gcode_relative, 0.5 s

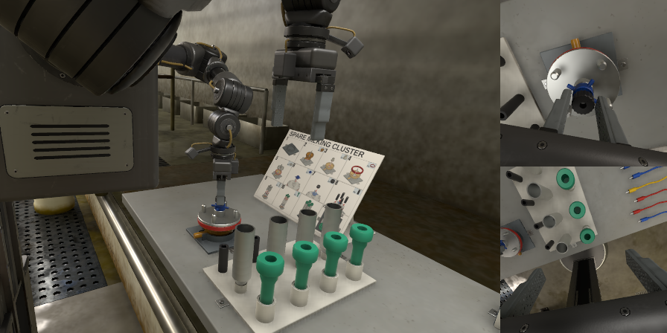R 373 -103 380, 0 0 -100, 0 -100 0, 110. L 377 227 115, 0 0 -100, 35 94 0, 34. Base. Camera 63 -543 460, 44 85 -29, 89 -44 7

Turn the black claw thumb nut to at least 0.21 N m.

T2 G91 G1 X0.3 Y-0.1 Z-0.1 A0.0 B0.0 C0.4 S20.1
